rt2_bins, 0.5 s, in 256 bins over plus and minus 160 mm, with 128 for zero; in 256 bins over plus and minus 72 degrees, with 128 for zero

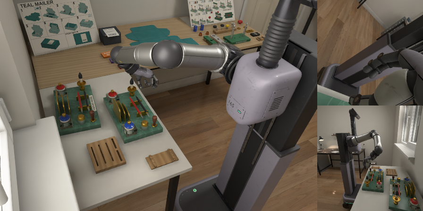R 298 -361 156, -11 3 -99, -93 34 11, 39, tips 13 14 105, 20 66 106, 6 66 105, -9 34 55. Base. Camera 686 493 854, -35 -67 -65, -90 42 6

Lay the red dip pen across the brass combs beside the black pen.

0 104 129 166 125 118 108 33 128 124 128 128 133 128 128 133 128 128 128 128 128 128 128
